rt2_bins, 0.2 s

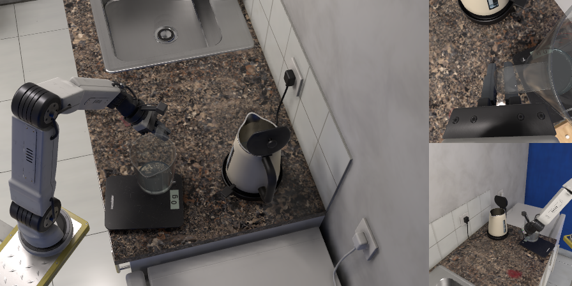R 487 -123 172, 19 -69 -69, -96 -29 3, 10. Camera -251 -624 1591, 47 22 -85, 50 -87 5

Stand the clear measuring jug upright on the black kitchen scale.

0 106 135 111 127 128 123 255
